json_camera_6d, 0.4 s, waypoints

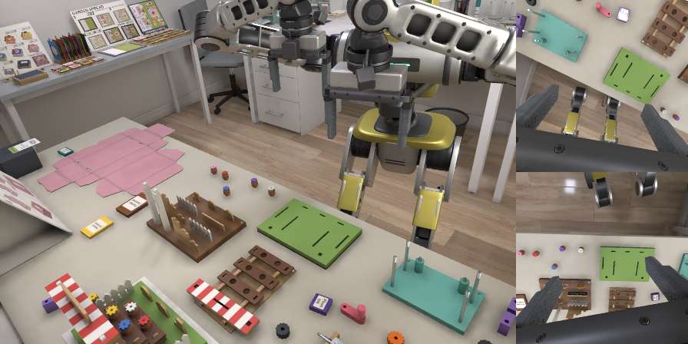R 96 -190 868, 12 84 54, 87 18 -46, 110. L 186 -63 666, 12 84 54, -87 -18 46, 110. Base. Camera 617, -12 -84 -54
{"right": {"position": [0.096, -0.190, 0.868], "rotation": [0.484, -0.520, 0.704, 0.868, 0.178, -0.464], "gripper": 0.110}, "left": {"position": [0.186, -0.063, 0.666], "rotation": [-0.484, 0.519, -0.705, -0.867, -0.179, 0.465], "gripper": 0.110}, "base": [0.000, 0.000, 0.000]}

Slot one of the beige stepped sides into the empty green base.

{"right": {"position": [0.095, -0.189, 0.867], "rotation": [0.483, -0.521, 0.703, 0.868, 0.177, -0.464], "gripper": 0.110}, "left": {"position": [0.185, -0.062, 0.665], "rotation": [-0.484, 0.520, -0.704, -0.867, -0.178, 0.465], "gripper": 0.110}, "base": [0.082, -0.008, -0.218]}
